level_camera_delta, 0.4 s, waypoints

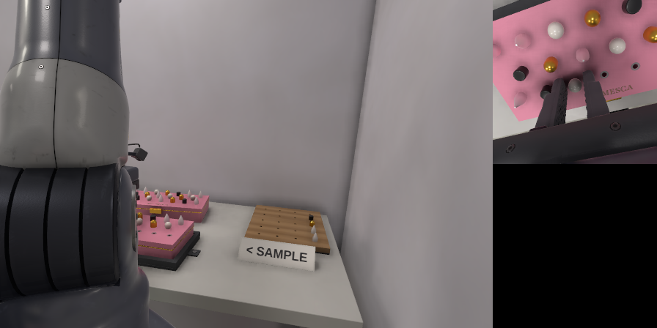R -277 252 555, 0 100 0, 99 0 -17, 22. Base. Camera 1174, 1 19 98, 100 -6 0

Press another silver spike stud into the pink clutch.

R514467501 B500500500
